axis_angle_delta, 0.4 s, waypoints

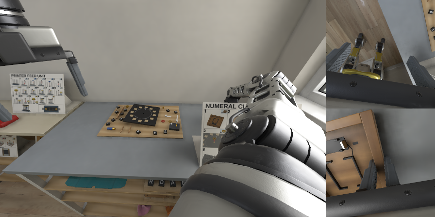R 162 -751 28, 0 0 -100, 77 63 0, 16. L 399 -58 402, 0 0 -100, 0 -100 0, 110. Base. Head -49 34. Camera 98 -66 512, 54 -62 -57, -75 -66 0

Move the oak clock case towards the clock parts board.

right position: 0.0 0.0 1.5; gripper: 0.0
left position: 0.0 0.0 0.0
base: 0.0 0.0 0.0
